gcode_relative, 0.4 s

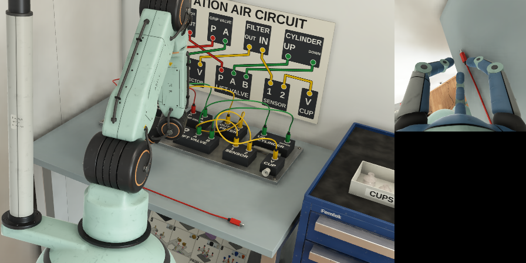R 275 193 46, -9 81 -57, 6 -57 -82, 29, tips 0 -22 147, 19 11 147, -20 11 147. Base. Camera -994 -445 934, 84 24 -49, 30 -95 6

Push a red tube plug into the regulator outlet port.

G91 G1 X-0.3 Y5.7 Z-8.8 A-0.1 B0.0 C-0.1 S29.3
